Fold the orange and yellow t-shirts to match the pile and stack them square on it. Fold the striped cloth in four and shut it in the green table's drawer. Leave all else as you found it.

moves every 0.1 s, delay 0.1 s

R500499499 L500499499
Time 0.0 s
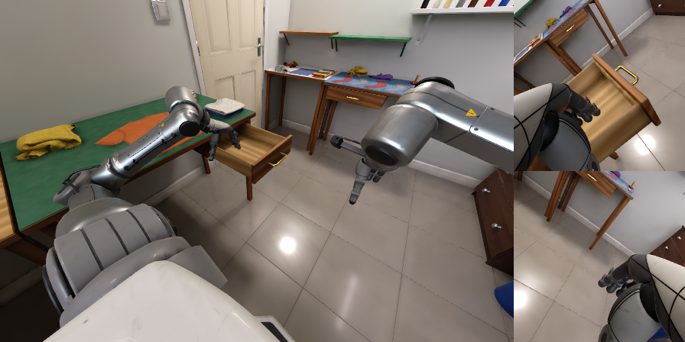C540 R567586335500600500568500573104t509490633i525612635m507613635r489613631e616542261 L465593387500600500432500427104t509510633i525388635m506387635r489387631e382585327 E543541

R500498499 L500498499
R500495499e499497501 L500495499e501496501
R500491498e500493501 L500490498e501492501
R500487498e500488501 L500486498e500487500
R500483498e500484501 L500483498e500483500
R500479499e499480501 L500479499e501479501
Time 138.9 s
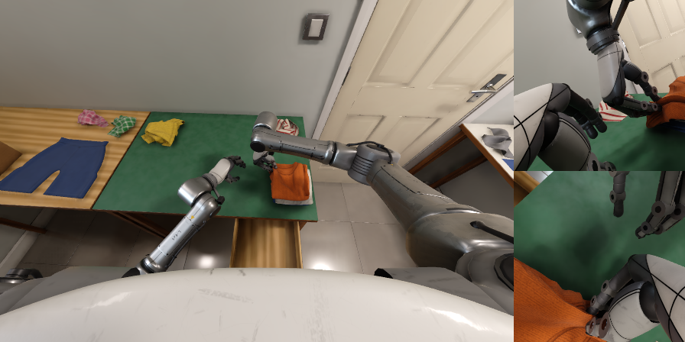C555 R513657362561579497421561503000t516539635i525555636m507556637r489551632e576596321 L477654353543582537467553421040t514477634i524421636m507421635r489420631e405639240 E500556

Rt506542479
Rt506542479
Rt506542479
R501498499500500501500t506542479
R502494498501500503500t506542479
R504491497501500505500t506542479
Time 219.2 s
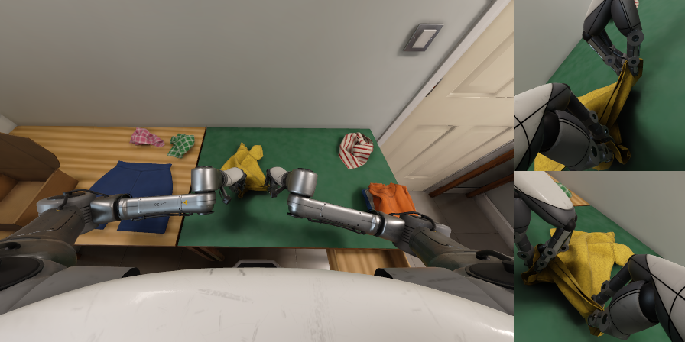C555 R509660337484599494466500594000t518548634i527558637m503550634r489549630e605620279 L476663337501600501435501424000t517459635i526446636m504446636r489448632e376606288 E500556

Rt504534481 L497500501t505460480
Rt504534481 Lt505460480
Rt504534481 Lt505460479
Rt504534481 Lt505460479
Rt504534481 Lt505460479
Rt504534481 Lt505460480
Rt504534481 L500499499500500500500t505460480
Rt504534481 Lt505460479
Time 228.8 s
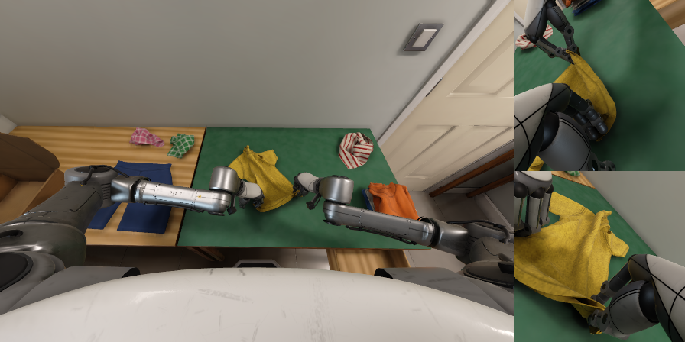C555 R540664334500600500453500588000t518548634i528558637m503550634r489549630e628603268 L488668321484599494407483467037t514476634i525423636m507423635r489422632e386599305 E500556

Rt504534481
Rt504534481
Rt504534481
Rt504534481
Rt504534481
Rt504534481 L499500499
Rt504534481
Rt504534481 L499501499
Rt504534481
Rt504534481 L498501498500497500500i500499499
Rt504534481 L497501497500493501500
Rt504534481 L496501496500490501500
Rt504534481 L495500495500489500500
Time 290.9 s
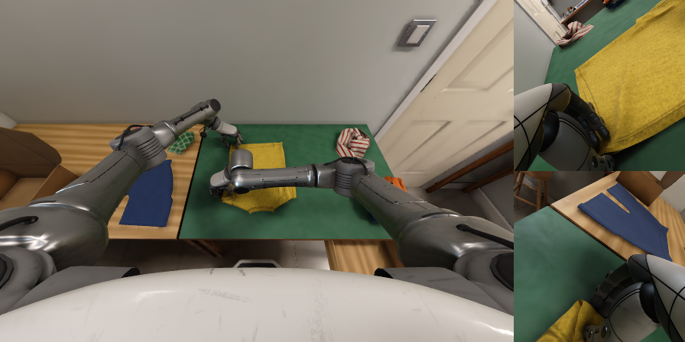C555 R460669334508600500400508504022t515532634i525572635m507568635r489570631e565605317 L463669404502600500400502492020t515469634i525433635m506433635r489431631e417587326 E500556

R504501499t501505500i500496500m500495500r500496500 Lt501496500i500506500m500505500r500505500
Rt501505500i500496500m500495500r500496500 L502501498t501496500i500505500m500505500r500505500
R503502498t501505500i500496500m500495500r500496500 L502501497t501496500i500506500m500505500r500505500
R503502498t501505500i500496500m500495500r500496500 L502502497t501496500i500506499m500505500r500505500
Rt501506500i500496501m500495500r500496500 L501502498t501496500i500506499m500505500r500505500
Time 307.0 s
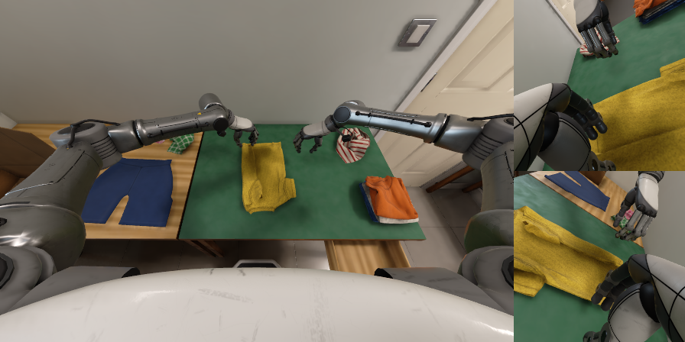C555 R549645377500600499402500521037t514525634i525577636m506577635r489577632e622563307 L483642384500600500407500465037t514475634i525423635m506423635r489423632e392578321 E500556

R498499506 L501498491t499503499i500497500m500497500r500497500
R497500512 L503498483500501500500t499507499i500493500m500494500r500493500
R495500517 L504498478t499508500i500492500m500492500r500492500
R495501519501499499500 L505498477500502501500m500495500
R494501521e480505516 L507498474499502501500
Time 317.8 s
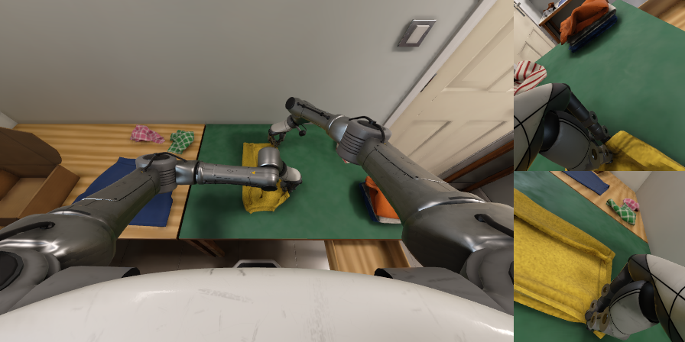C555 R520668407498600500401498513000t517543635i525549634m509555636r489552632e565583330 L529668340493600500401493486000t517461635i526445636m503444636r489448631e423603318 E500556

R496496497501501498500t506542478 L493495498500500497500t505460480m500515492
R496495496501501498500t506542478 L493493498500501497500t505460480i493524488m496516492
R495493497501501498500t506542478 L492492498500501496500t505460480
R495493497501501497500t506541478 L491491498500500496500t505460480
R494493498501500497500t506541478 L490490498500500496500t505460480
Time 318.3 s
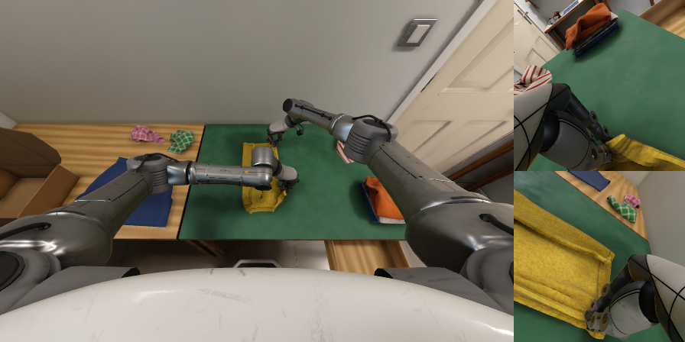C555 R518667407502600501401502514000t517544635i525550634m509555636r489552632e569582329 L526666339499600500401499486000t517460635i526445636m502447636r489449631e418603317 E500556

R494493498501500497500t506541478 L490490498500500496500t505460480
R495493497501501497500t506541478 L490490498500500495500t505460480
R494493497501501496500t506541478 L489490499501500495500t505460480
R493493497501501496500t506541478 L488490498501500495500t505460480
R491493497501501496500t506541478 L487492498501500495500t505460480
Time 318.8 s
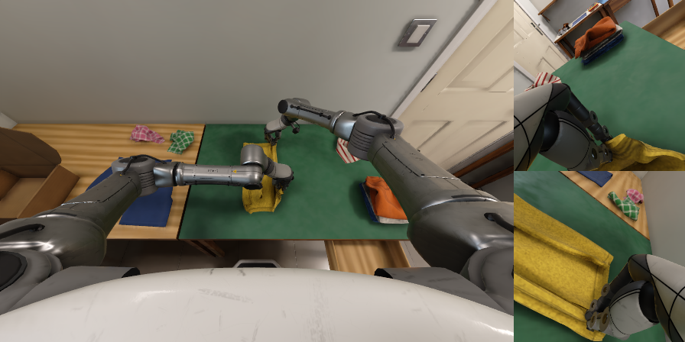C555 R515664406509600503401508515000t517544635i525550634m509555636r489552632e571579330 L521661339507600501401507486000t517460635i526445636m502447636r489450630e409602315 E500556

R492494498501501496500t506541478 L486492498500500494500t505460480
R493494498502501496500t506541478 L487493499500500494500t505460480
R496496498t506541478 L492495499t505461480
Rt506541478 Lt505461480
Rt506541478 Lt505461480
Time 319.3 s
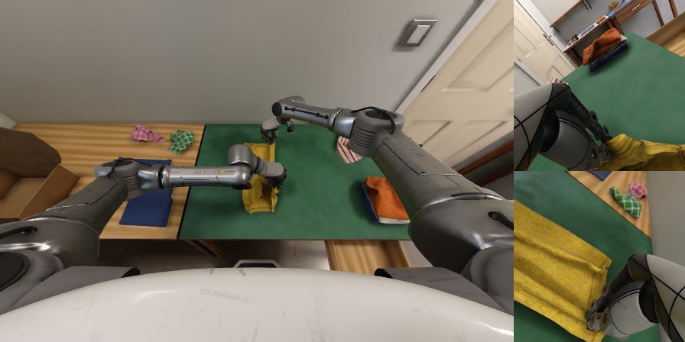C555 R513662406514599504402513517000t517544635i525550634m509555636r489552632e571576331 L516657339515599501402515486000t517460635i526445636m502447636r489450630e401602311 E500556

Rt506541478 Lt505461480
R500499498t506541478 Lt505461480
Rt506541478 Lt505461480
Rt506541478 Lt505461480
R499499498500501499500t506541478 L498499498501500499500t505461480
R496498498500501497500t506541478 L492499498501500496500t505461480
R492498498501501496500t506541478 L486499498501500494500t505461480
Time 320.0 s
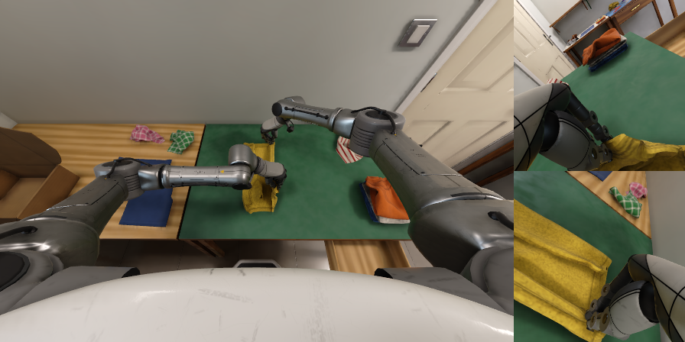C555 R513662406515599504402514517000t517544635i525550634m509555636r489552632e570576331 L516657339515599501402515487000t517460635i526445636m502447636r489450630e400602311 E500556

R490498498502501495500t506541478 L483499499501500493500t505461480
R490499498501501495500t506541478 L484501498501500493500t505461480
R491500498501501495500t506541478 L485502498501500493500t505461480
R493501498501501495500t506541478e484496503 L486503498501500493500t505461480
R493502498501501495500t506541478 L487505498501500494500t505461480
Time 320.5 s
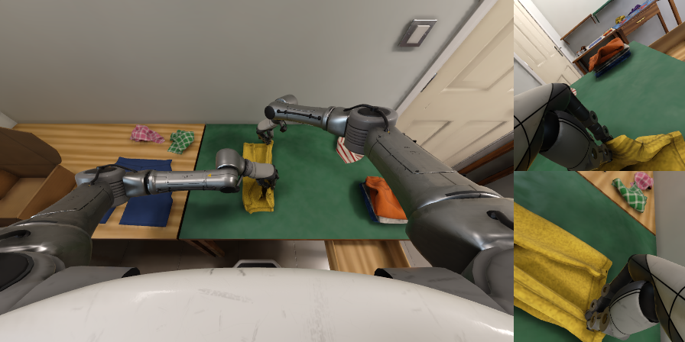C555 R509662406523597505404521519000t517544635i525550634m509555636r489552632e566575333 L509658338526596503404527487000t517460635i526445636m502447636r489450630e391602305 E500556

R493501498501501496500t506541478 L488506498500499494500t505461480
R494502498501501496500t506541478 L489507498500499495500t505461480
R495502498501500497500t506541478 L490506499501500496500t505461480
R495502498501500497500t506541478 L492505498501500496500t505461480
R496502498501500497500t506541478 L493505498500500496500t505461480
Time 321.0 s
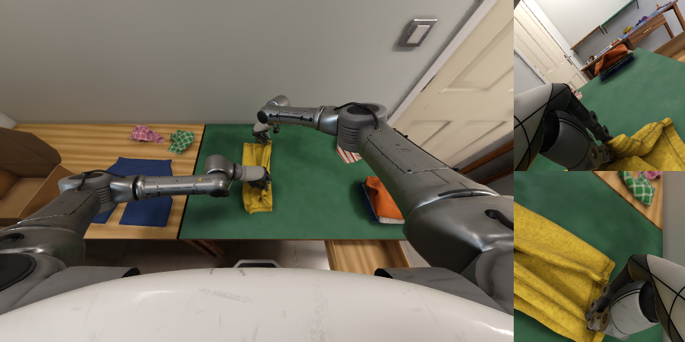C555 R505664406530595506406528521000t517544635i525550634m509555636r489552632e560574334 L503661338536593505408537487000t517460635i526445636m502447636r489450630e384601300 E500556

R496502498501501497500t506541478 L493505498500500497500t505461480
R498501498t506541478 L495503499500500497500t505461480
Rt506541478 L498502499t505461480
Rt506541478 Lt505461480
R501499498t506541478 Lt505461480
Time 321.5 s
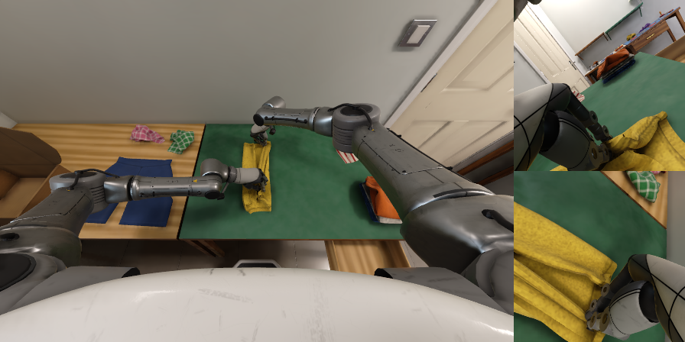C555 R504665406533594506408531522000t517544635i525550634m509555636r489552632e558574334 L500663338541591505410541487000t517460635i526445636m502447636r489450630e382599300 E500556

Rt506541478 Lt505461480
Rt506541478 Lt505461480
Rt506541478 Lt505461480
R502499499t506541478 L501499498t505461480
R502500499t506541478 L502499498t505461480
Rt506541478 Lt505461480
Rt506541478 Lt505461480
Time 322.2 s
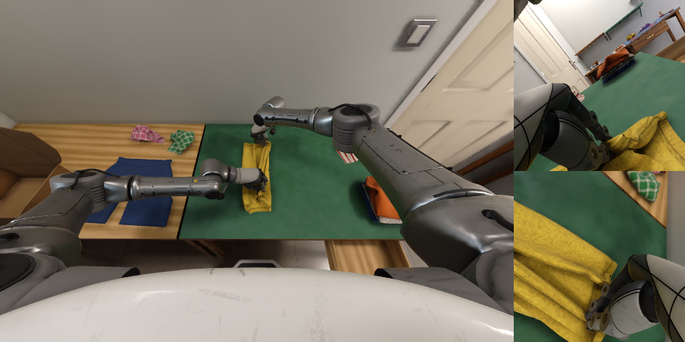C555 R504665406533594506408531522000t517544635i525550634m509555636r489552632e558574333 L501663338541591505410541487000t517460635i526445636m502447636r489450630e382599300 E500556

Rt506541478 Lt505461480
Rt506541478 Lt505461480
R502497499t506541478 L503498498500500502500t505461480
R503496499500499502500t506541478 L506495498500500503500t505461480
R504495499500499503500t506541478 L510492499500500504500t505461480
R506495499500500503500t506541478 L512491499500500505500t505461480
R507494499500500504500t506541478 L513491499500500506500t505461480
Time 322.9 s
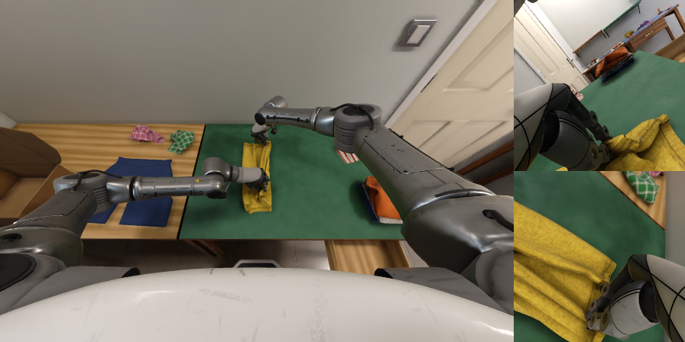C555 R505664406531595507407529521000t517544635i525550634m509555636r489552632e559574333 L503661338538592504408538487000t517460635i526445636m502447636r489450630e384601300 E500556

R507494499499499504500t506541478 L513491499500500506500t505461480
R507494499499499504500t506541478 L515492499500500506500t505461480
R507494499499500505500t506541478 L516494500500500507500t505461480
R508495499500500505500t506541478 L518496500499500508500t505461480
R509495499500500505500t506541478 L519497500499500508500t505461480
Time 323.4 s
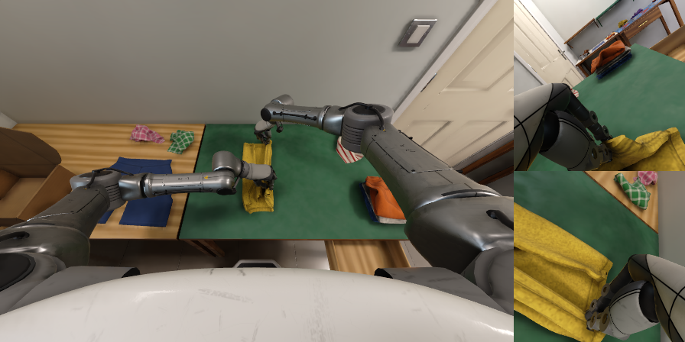C555 R507662406525597506405523520000t517544635i525550634m509555636r489552632e565574333 L509658338528596504405528487000t517460635i526445636m502447636r489450630e390603304 E500556

R509496498499499504500t506541478 L520497499499500509500t505461480
R509496499499499504500t506541478 L519498499499500509500t505461480
R509496499499499505500t506541478 L519498500499500508500t505461480
R509497499499500505500t506541478 L517499500499500508500t505461480
R509499498500500504500t506541478 L516500499500500508500t505461480
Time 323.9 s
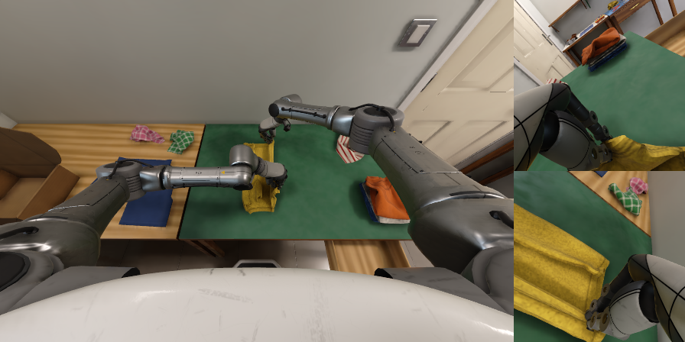C555 R511661407517599505403515519000t517544635i525550634m509555636r489552632e570575332 L518658339513599502402513487000t517460635i526445636m502447636r489450630e403603312 E500556

R509500499500500503500t506541478 L515502499500500508500t505461480
R508500499500499503500t506541478 L514504499500500507500t505461480
R507499499500499503500t506541478 L513505500499499506500t505461480
R506500498500499503500t506541478 L511505500499499505500t505461480
R505500498t506541478 L509505499500500504500t505461480
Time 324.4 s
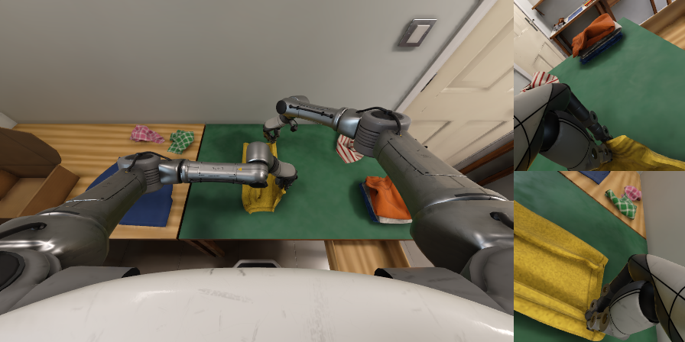C555 R515661407510599505402509518000t517544635i525550634m509555636r489552632e574577330 L525660339499600500401499486000t517460635i526445636m502447636r489450630e416601317 E500556

R503499498500500501500t506541478 L505503499t505461480
R501498498500500501500t506541478 L502501499500500501500t505461480
Rt506541478 Lt505461480
Rt506541478 Lt505461480
R500499499t506541478 Lt505461480
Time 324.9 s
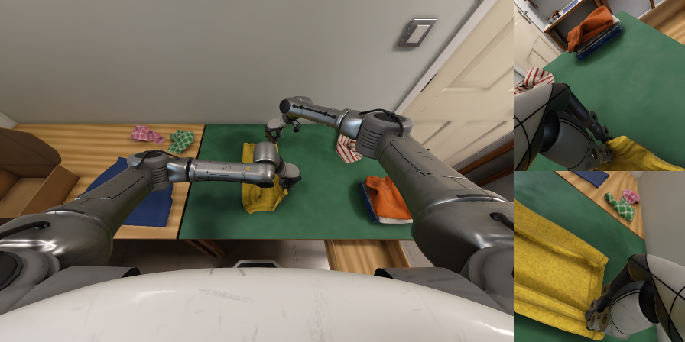C555 R517661407508600504402507517000t517544635i525550634m509555636r489552632e575577330 L527661339496600500401496486000t517460635i526445636m502447636r489450630e419601318 E500556

Rt506541478 Lt505461480
Rt506541478 L499499499t505461480
Rt506541478 L498499499t505461480
Rt506541478 Lt505461480
Rt506541478 Lt505461480
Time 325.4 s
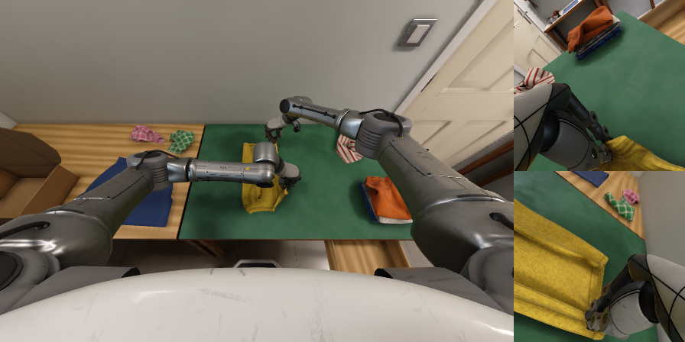C555 R517661407508600504402507517000t517544635i525550634m509555636r489552632e575577330 L527661339496600500401496486000t517460635i526445636m502447636r489450630e419601318 E500556

Rt506541478 Lt505461480
Rt506541478 Lt505461480
R498498498500500499500t506541478 L498499499t505461480
R496498498501500498500t506541478 L495499499501500497500t505461480
R493499497501501497500t506541478 L492498499501500495500t505461480
R492499497501501496500t506541478 L489498499501500494500t505461480
R490499497501501495500t506541478e487494505 L489498500501500493500t505461480
